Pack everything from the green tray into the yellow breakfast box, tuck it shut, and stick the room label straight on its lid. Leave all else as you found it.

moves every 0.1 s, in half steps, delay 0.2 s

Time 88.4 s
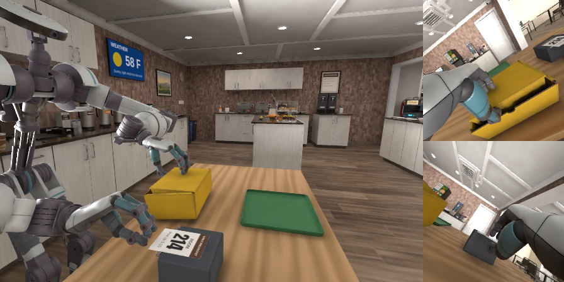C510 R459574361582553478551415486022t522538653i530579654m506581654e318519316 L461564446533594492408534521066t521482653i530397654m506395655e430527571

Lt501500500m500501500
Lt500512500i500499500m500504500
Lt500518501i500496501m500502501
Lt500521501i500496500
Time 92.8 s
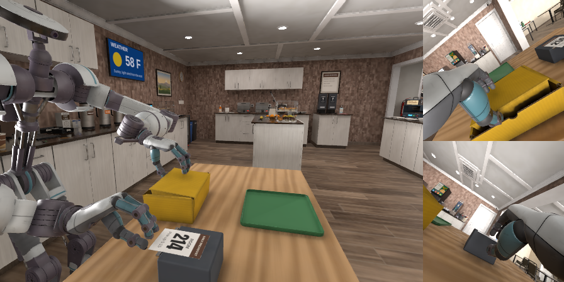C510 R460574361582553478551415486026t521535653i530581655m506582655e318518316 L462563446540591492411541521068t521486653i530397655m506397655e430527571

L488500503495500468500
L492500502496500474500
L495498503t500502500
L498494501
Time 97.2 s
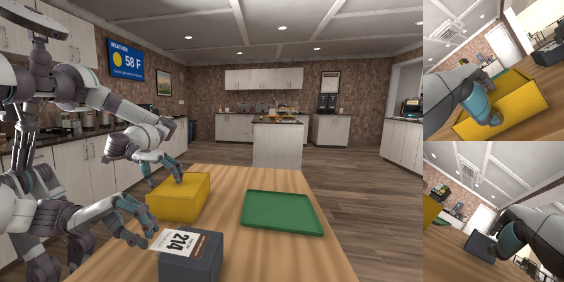C510 R460574361582553478551415486026t521535653i530581655m506582655e318518316 L459572437551586490416552516071t521489653i530397655m506398655e429537561

L530500496t500497500
L521498497
L506494499
L493478500
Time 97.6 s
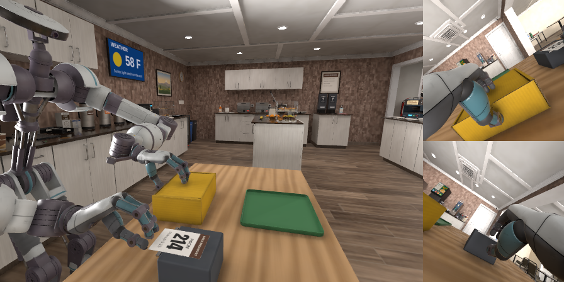C510 R460574361582553478551415486026t521535653i530581655m506582655e318518316 L465572436551586490416552516071t521489653i530397655m506397655e430535560

L487456501t501497500
L491436505503504501500t500499500e514466508
L502424511505514504500t500501500e518444526
L520432518510526508500t500497500i500503500m500504500e515428556
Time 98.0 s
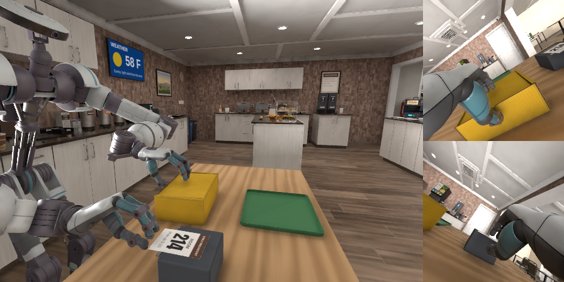C510 R460574361582553478551415486026t521535653i530581655m506582655e318518316 L464566436551585489416552516069t522486653i530397655m506397655e431532561

L534454529514540512500t500494500i500507500m500507500e504422584
L544472534516548516500t500490500i500510500m500510500e493416597
L546484538517552518500t500489500i500511500m500510500e486414597
L546490538517554518500t500490500i500511500m500511500e485414584
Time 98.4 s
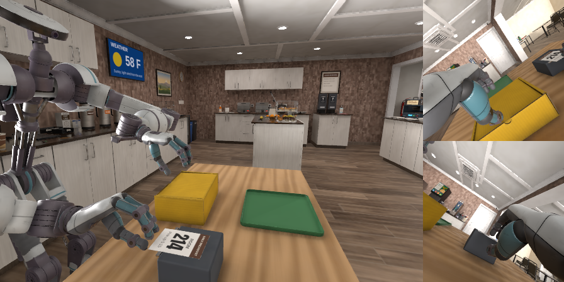C510 R460574361582553478551415486026t521535653i530581655m506582655e318518316 L468554440544589487419545537060t522482653i530402655m506402655e433517574

L547492535517556518500t500491500i500511500m500511500e487414568
L546492533516554519500t500490500i500510500m500511500e491414552
L547488532516552519500t500491500i500505500m500505500
L545492532515550517500t500496500i500504500m500504500
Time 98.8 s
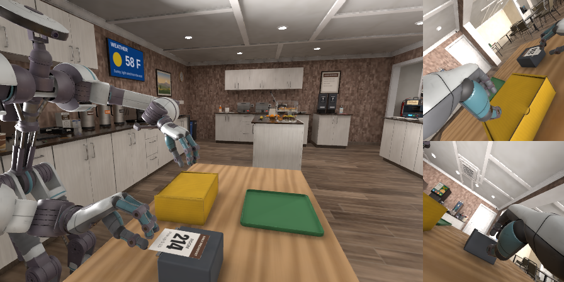C510 R460574361582553478551415486026t521535653i530581655m506582655e318518316 L476552446528595486435529570033t522470653i530416655m506416655e431500588

L544490530514548515500t500500499
L543492528514544515500t500495498i500506499m500504499
L543492528516544516500t500499500i500501500m500501500
L541494526516546516500t500496499i500503499m500501499
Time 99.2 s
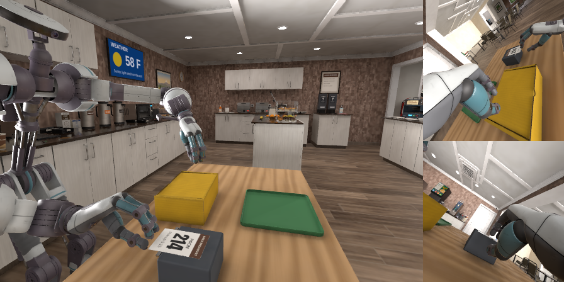C510 R460574361582553478551415486026t521535653i530581655m506582655e318518316 L484550453514598490460515590022t522464653i530422655m506422655e432486589

L538492524514544515500t499501501i500497500m500498500
L532494518512536512500i500498500m500499500
L519498512509524507500
L508500505505510504500
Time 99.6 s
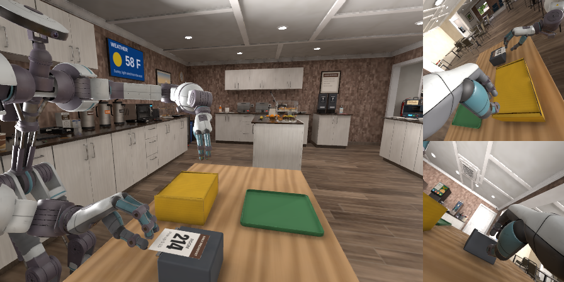C510 R460574361582553478551415486026t521535653i530581655m506582655e318518316 L491549458503600497488503599018t521461653i530423654m506422654e435486582

hold
hold
hold
hold
